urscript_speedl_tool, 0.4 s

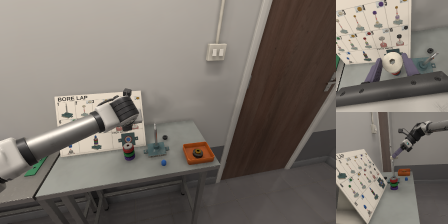R -174 336 501, -24 65 72, 95 0 32, 49. Base. Camera 552, 0 50 87, 100 0 0

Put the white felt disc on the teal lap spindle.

speedl(in_tool([0.012, 0.215, 0.020, -0.14, -0.01, 0.12]), a=5)
rq_move(164)
set_base([0.000, 0.000, 0.000])
